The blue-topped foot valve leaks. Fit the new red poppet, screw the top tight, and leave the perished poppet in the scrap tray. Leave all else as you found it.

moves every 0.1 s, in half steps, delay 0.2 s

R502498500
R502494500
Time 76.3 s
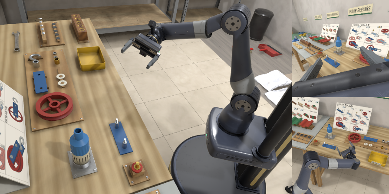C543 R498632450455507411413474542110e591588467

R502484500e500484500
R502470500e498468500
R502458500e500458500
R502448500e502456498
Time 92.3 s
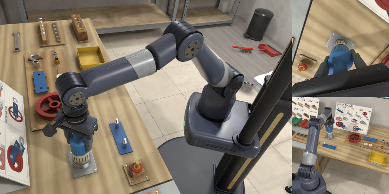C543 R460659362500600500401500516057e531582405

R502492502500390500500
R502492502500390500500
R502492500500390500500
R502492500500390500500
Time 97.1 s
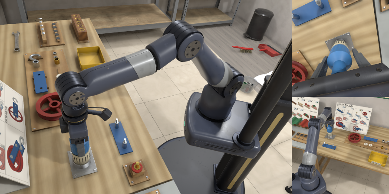C543 R460658362500600500512500401068e531582405

R502498500500610500500
R502498500500610500500
R502498502500610500500
R502498502500610502500
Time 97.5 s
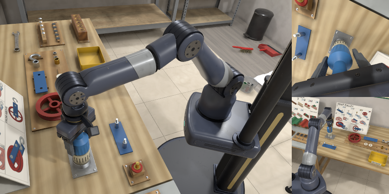C543 R460658362500600500435501424068e531582404

R502498502500608502500
R504498501500610500500
R502498500500610500500
R502498502500608502500
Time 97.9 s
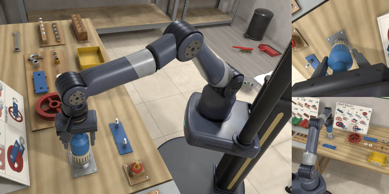C543 R460658362500600500400500497068e531582405

R502498502500592502500
R502498500500570500479
R502498500500542500500
hold
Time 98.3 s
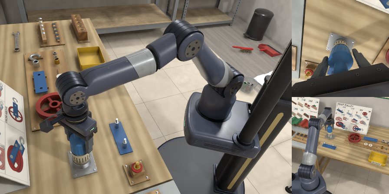C543 R460658362500600500424500565068e531582405

R504498501500478500500
R504498501500446500500
R504496501500416500500
R504496501500398500500
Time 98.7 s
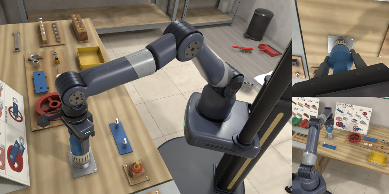C543 R460658362500600500424500565057e531582405

R504494501500390500500
R504494501500388500500
R502492502500388500500
R502492502500390498500
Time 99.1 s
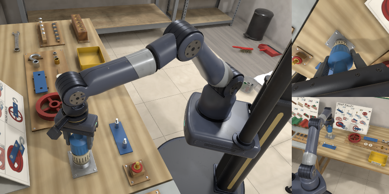C543 R460658362500600500400500495057e532581405

R502492502500392498500
R502492500500390498500
R502492500500390498500
R502492500500388498500
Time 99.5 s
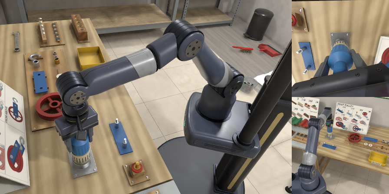C543 R460658362500600500436500423057e532581405

R500492500500388500500
R500492500500388500500
R500492500500390500500
R500492500500390500500
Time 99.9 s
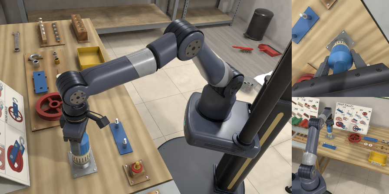C543 R460658362500600500514500401057e532581405

R500492498500390500500
R500492498500390500500
R500492498500388500500
R500492498500390500500
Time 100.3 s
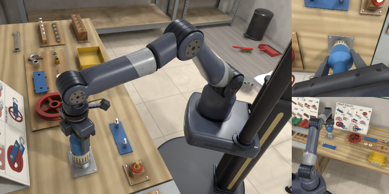C543 R460658363500600500583500444057e532581405

R502492498500388500500
R502492498500390500500
R502492498500390500500
R502492498500388500500
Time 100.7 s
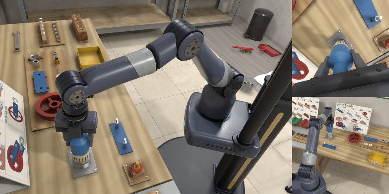C543 R460658363500600500594500533057e532581405

R502492498500388500500
R504492499500390500500
R504492499500388500500
R504492499500392500500
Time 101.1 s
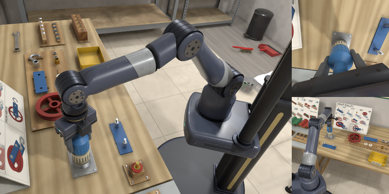C543 R460658363500600500539500592057e532581405

R504492499500410500500
R504492499500430500500
R504492499500460500500
R504492501500486500500
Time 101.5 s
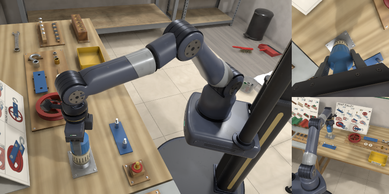C543 R460658362500600500472500596057e532582405

hold
hold
R504494501500500500511
R504496501500502500500
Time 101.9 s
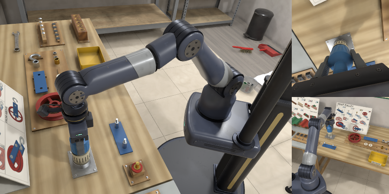C543 R460658362500600500466500594057e532581405

R504498501500526500500
R502502500500556500500
R502500500500582500500
R502498502500600500500
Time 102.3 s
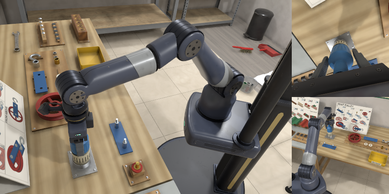C543 R460658362500600500486500599068e532582405

R502498502500610500500
R502498502500610500500
R502498500500610500500
R502498500500610500500
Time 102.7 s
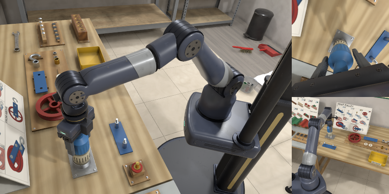C543 R460658362500600500567500574068e532582405

R504498503500610500500
R504498503500608500500
R502498502500610500500
R502498500500612500500
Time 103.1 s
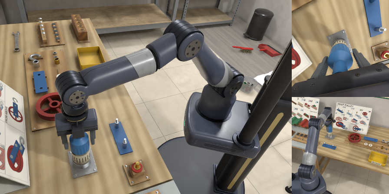C543 R460658362500600500599500511068e532581405

R502498500500610500500
R502498502500608500500
R502498502500610500500
R502498502500610500500
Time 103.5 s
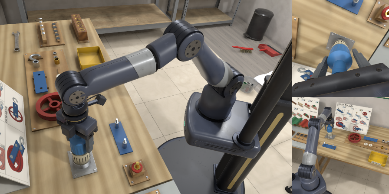C543 R460658362500600500575500433068e532582405

R502498500500612500500
R502498500500608500500
R502498500500610500500
R502498502500610500500
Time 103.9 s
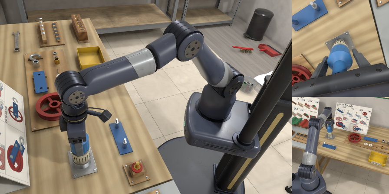C543 R460658362500600500501500400068e531582405

R502498502500610502500
R502498502500608502500
R502498500500610500500
R502498500500610500500
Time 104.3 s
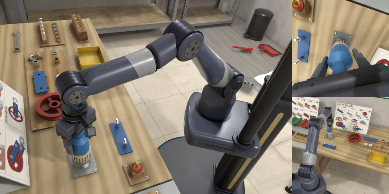C543 R460658362500600500421500439068e532582405

R502498502500610500500
R502498502500608500500
R502498502500610500500
R502498500500608502500
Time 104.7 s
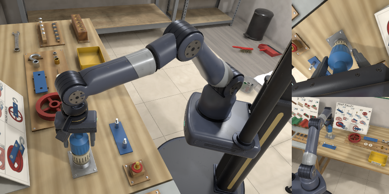C543 R460658362500600500400500507068e531582405

R502498500500592502500
R504498501500570500479
R502498502500542500500
hold
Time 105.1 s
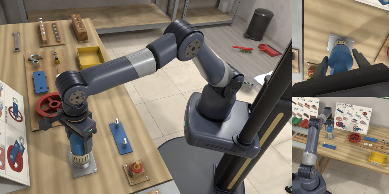C543 R460658362500600500427500569068e532582405

R502498502500482500500
R504498501500452500500
R504496501500426500500
R504496501500410500500
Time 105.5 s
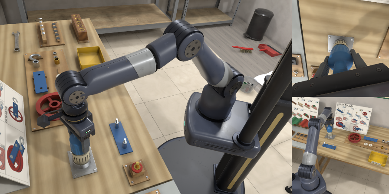C543 R460658362500600500421500561058e532582405

R504494501500404500500
R502494500500402500500
R502492500500402500500
R502490500500402500500
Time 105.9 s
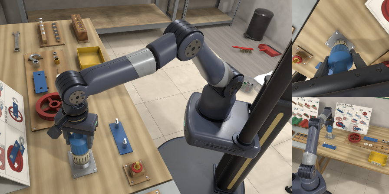C543 R460658362500600500401500487058e532581405

R502490500500404500500
R502488500500406500500
R502496502500420500500
R502498502500438500500
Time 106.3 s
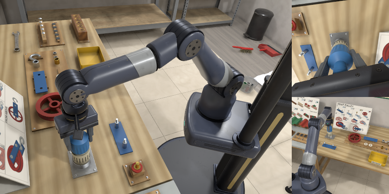C543 R460656362500600500428500431058e532581405

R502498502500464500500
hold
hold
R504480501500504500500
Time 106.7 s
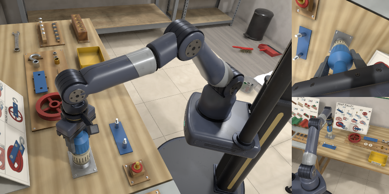C543 R460656362500600500451500413058e532581405

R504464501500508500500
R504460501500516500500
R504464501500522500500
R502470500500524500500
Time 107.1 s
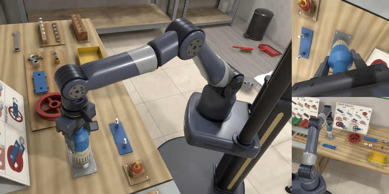C543 R460650362500600500444500417059e533580405

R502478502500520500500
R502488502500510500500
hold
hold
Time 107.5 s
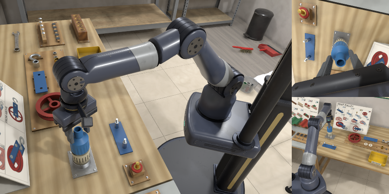C543 R460646362500600500435500424047e533580405

hold
R502498502500500500525
hold
hold
hold
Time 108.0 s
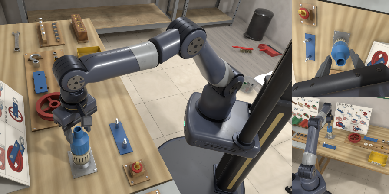C543 R460646362500600500435500424062e533580405

hold
hold
R502504500
R502518500
R502532500
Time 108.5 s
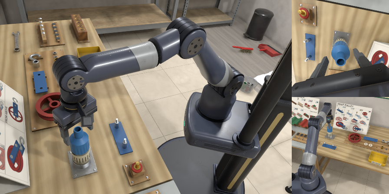C543 R460646362500600500435500424072e533580405

R502538502
R502536502
R502530502
R504520503
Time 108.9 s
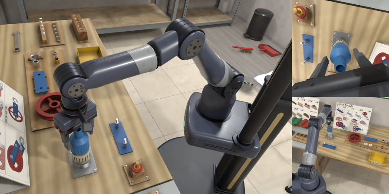C543 R460654362500600500435500424072e532581405

hold
R502500500
R502498500500500500475
hold
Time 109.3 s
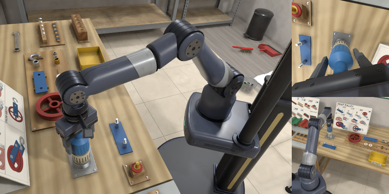C543 R460657362500600500435500424072e532581405

hold
hold
hold
hold
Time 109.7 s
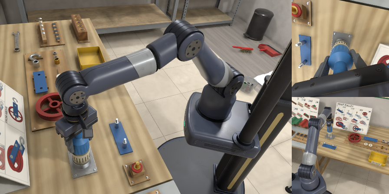C543 R460657362500600500435500424057e532581405

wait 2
R502496502
R502492502500498500500
R502490502500486500500
R502490502500474500500
R502488500500468500500
R502488500500466500500
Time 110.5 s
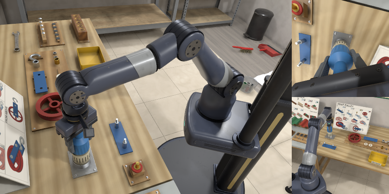C543 R460657362500600500441500420057e532581405

R502496500500482500500
hold
hold
R502480502500502500500
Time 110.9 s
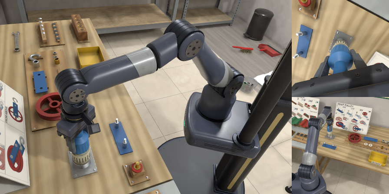C543 R460656362500600500454501411057e532581405

R502464502500508500500
R504462503500516502500
R502468500500522502500
R502472500500522500500
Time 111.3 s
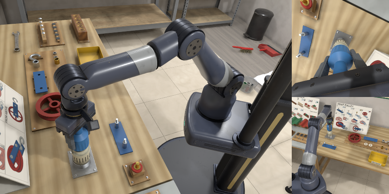C543 R460651362500600500449500414057e533580405

R502478502500520498500
R502486502
hold
hold
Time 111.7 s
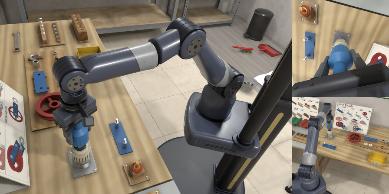C543 R460646362500600501438501422057e533580405

R504498511500508502500
R505498524500516502500
R506496538498524500500
R507496544498530500500
R506496548500534500500
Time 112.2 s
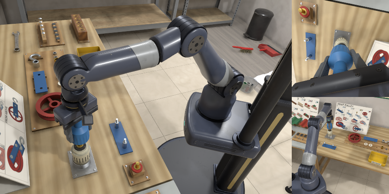C543 R461646367500600500430500429057e534577408

R506496550502534500500
R507496553500536500500
R507496555500536500500
R507500553500536500500
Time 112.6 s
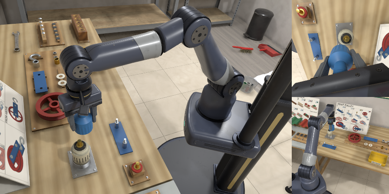C543 R462646376500600500415500447057e537572414

R507508553500536500500
R507524553500536500500
R506544550502534500500
R504570540502526500500
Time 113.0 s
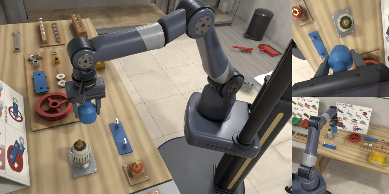C543 R463649389500600500403500476057e539568420

R505588527500518500500
R504588519500512500500
R503574513500508502500
R503556507500504502500
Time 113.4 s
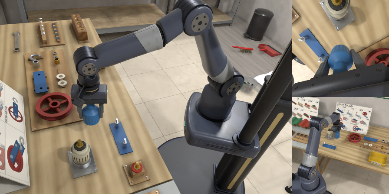C543 R464664395501600500400501490057e536571421

R501540504
R502530502500502500500
R502524502
R502514502
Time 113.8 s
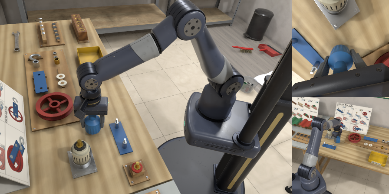C543 R464676396500600500400500493057e533574420

hold
hold
R502498502
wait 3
R502498500500500500519
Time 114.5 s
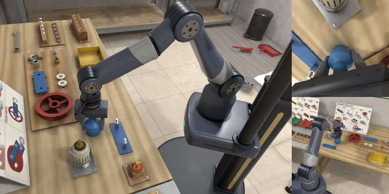C543 R464678396500600500400500494057e532574420

hold
hold
hold
hold
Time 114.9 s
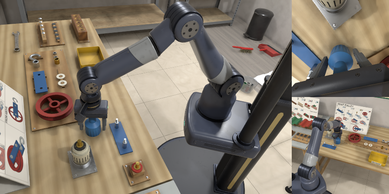C543 R464678396500600501400501494076e532574420

hold
R502478502500506502500
R502456502500514502500
R502430500500520500500
R502412498498526500469
R502410490492528500500
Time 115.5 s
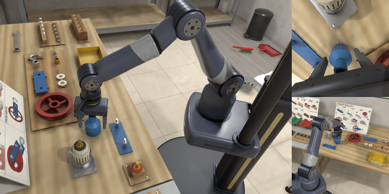C543 R464672396500600500400500501076e535571421

R500420480485530501500
R499446465479526504500
R500472453474520507500
R498484449470518508500
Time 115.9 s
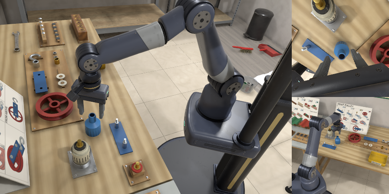C543 R464653391498600490403500524047e541567423

R499486447469518510500
R497484446469520512500
R497484446469518512500
R496484450471518512500
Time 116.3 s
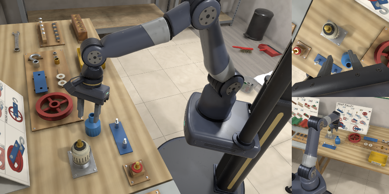C543 R463651381489595472407500536045e545564424

R496482450470518514500
R497482454472516515500
R498484461477514514500
R498488471483512511500
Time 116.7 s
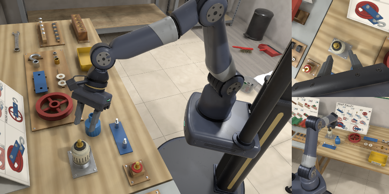C543 R461647368473584453413500550045e549561424

R500492482488508508500
R500494492
hold
R502498500498500500500
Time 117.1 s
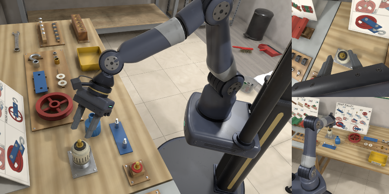C543 R461645363465578448416500555045e551560423

hold
hold
R500510500500500500483
R496524497
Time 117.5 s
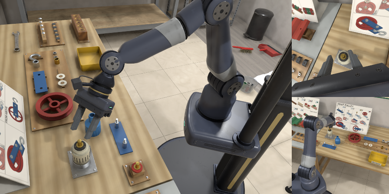C543 R461645363466578447416500555045e551560423

R495532493
R495532493
R497528495
R498520498
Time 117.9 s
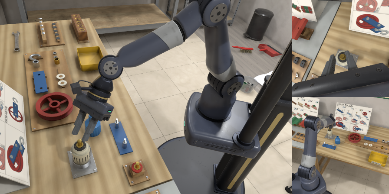C543 R460651362466578448416500555028e547563422

R500510498
R500502500
hold
R502498502500500500472
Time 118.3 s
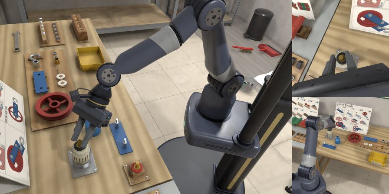C543 R459655361466578448416500555028e546564421

hold
hold
hold
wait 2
R502498502
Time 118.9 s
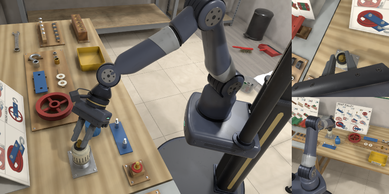C543 R459655361466578448416500555022e546564421

hold
hold
hold
R502480502
R502460502
